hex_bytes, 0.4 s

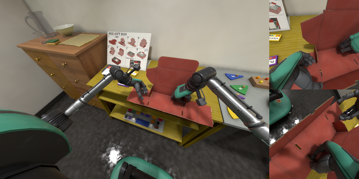R 264 461 305, 52 85 5, -81 48 33, 26, tips 15 38 124, 21 53 123, 3 104 125, -12 107 122, -28 104 102. L 24 435 350, 43 77 -47, -36 -33 -87, 64, tips 15 -8 125, 21 -86 125, 4 -87 125, -13 -88 121, -28 -89 109. Base. Camera 1222, -6 74 67, 100 8 0

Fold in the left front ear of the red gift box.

800800800800800800E468018387ED80080080080C8007F980080080080080080057FB6E74B800800800552800800800800800800800800800800800800800800800800800800
